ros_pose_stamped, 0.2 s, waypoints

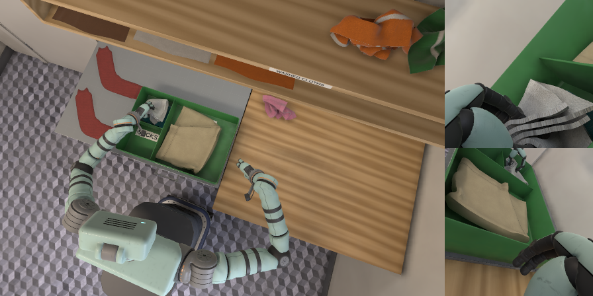R 480 -255 937, 0 1 -100, 56 83 0, 48, tips 13 9 104, 18 69 105, 3 70 105. L 598 284 844, 27 -2 -96, -96 6 -27, 22, tips 12 -22 105, 18 -57 105, 3 -56 105. Base. Camera 321 -220 2073, 19 8 -98, 38 -93 0
right_pose: {position: {x: 0.4801, y: -0.2550, z: 0.9371}, orientation: {x: -0.291, y: -0.957, z: -0.003, w: 0.001}}
right_gripper: {position: 0.0481}
right_thumb: {thumb_x: 0.0128, thumb_y: 0.0088, thumb_z: 0.1043}
right_index: {index_x: 0.0179, index_y: 0.0695, index_z: 0.1053}
right_middle: {middle_x: 0.0033, middle_y: 0.0696, middle_z: 0.1052}
left_pose: {position: {x: 0.5977, y: 0.2838, z: 0.8445}, orientation: {x: -0.677, y: 0.724, z: -0.099, w: 0.092}}
left_gripper: {position: 0.0219}
left_thumb: {thumb_x: 0.0124, thumb_y: -0.0219, thumb_z: 0.1047}
left_index: {index_x: 0.0182, index_y: -0.0566, index_z: 0.1055}
left_middle: {middle_x: 0.0035, middle_y: -0.0561, middle_z: 0.1055}
base: {forward: 0.0000, left: 0.0000, turn_left: 0.000}

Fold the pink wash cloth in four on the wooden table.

right_pose: {position: {x: 0.4802, y: -0.2553, z: 0.9370}, orientation: {x: -0.291, y: -0.957, z: -0.003, w: 0.001}}
right_gripper: {position: 0.0479}
right_thumb: {thumb_x: 0.0130, thumb_y: 0.0085, thumb_z: 0.1043}
right_index: {index_x: 0.0179, index_y: 0.0692, index_z: 0.1057}
right_middle: {middle_x: 0.0033, middle_y: 0.0690, middle_z: 0.1052}
left_pose: {position: {x: 0.5909, y: 0.2831, z: 0.8496}, orientation: {x: -0.680, y: 0.727, z: -0.071, w: 0.066}}
left_gripper: {position: 0.0210}
left_thumb: {thumb_x: 0.0124, thumb_y: -0.0229, thumb_z: 0.1047}
left_index: {index_x: 0.0182, index_y: -0.0567, index_z: 0.1054}
left_middle: {middle_x: 0.0035, middle_y: -0.0562, middle_z: 0.1054}
base: {forward: 0.0001, left: -0.0001, turn_left: 0.000}
